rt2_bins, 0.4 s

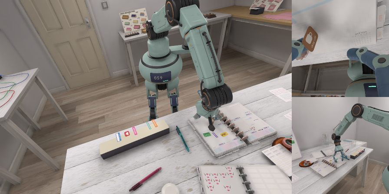R 420 202 805, -51 2 -86, -43 -87 23, 111, tips 0 -57 146, 18 10 147, -98 56 127. Base. Camera 942 23 1353, -78 -14 -62, -6 99 -14

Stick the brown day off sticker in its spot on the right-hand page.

0 128 128 134 134 129 131 53 128 127 128 128 128 128 128 128 128 128 128 128
